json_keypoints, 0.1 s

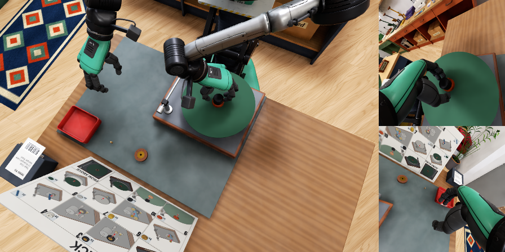R 555 -210 1035, 0 -1 -100, 97 -25 0, 49, tips 15 15 124, 24 79 125, 6 79 125, -10 40 66, -21 39 60. L 468 92 980, 2 -1 -100, 48 -88 2, 40, tips 15 -20 124, 24 -74 125, 7 -75 125, -10 -40 66, -22 -39 59. Base. Camera 745 163 1588, -25 -18 -95, -40 92 -6
{"right": {"points": [555.5, -209.3, 1155.3, 521.9, -201.7, 1035.2, 589.0, -219.0, 1035.3], "thumb": [15.2, 14.5, 124.3], "index": [23.8, 79.0, 125.3], "middle": [6.4, 78.7, 125.1], "ring": [-9.9, 39.8, 66.1], "little": [-21.0, 38.8, 59.7]}, "left": {"points": [466.1, 93.5, 1100.4, 482.5, 66.1, 980.9, 454.0, 118.8, 979.9], "thumb": [14.9, -19.5, 124.1], "index": [23.6, -73.7, 125.0], "middle": [6.7, -75.1, 124.7], "ring": [-9.8, -40.4, 65.8], "little": [-21.5, -39.2, 59.4]}, "base": [0.0, 0.0, 0.000]}

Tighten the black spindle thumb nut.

{"right": {"points": [555.4, -209.3, 1155.8, 521.7, -201.8, 1035.7, 589.0, -218.9, 1035.9], "thumb": [15.1, 14.8, 124.4], "index": [24.0, 79.4, 125.3], "middle": [6.4, 78.4, 125.1], "ring": [-9.9, 39.7, 66.1], "little": [-21.5, 39.2, 59.3]}, "left": {"points": [466.6, 94.5, 1099.6, 492.8, 76.6, 980.0, 443.3, 110.8, 979.2], "thumb": [14.8, -19.4, 124.0], "index": [23.6, -73.3, 125.0], "middle": [6.7, -75.0, 124.7], "ring": [-9.9, -40.8, 65.6], "little": [-21.1, -39.1, 59.5]}, "base": [0.0, -0.1, 0.000]}
